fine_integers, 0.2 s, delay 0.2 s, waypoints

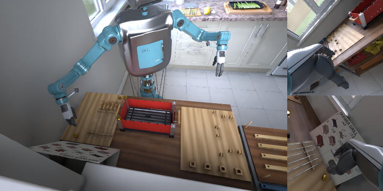R 388 -613 192, 1 0 -100, 100 -6 1, 26, tips 15 18 124, 15 75 125, 7 43 74. L 382 401 218, 0 0 -100, -91 42 0, 96, tips 15 13 123, 21 -104 125, 4 -106 125. Base. Camera 968 -328 921, -62 18 -76, 36 93 -8
38784,-61294,19157,22876,21482,72,2582,1477,1845,12422,1542,7543,12494,650,4312,7420,38189,40124,21774,-16934,26448,-16,9600,1482,1268,12278,2124,-10450,12465,362,-10625,12529,0,0,0

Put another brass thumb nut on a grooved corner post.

37633,-65718,17332,23611,20669,70,2681,1494,1855,12424,1545,7555,12494,651,4313,7433,38189,40157,21704,-16975,26412,-76,9600,1437,1384,12225,2176,-10638,12366,442,-10644,12452,6,4,2
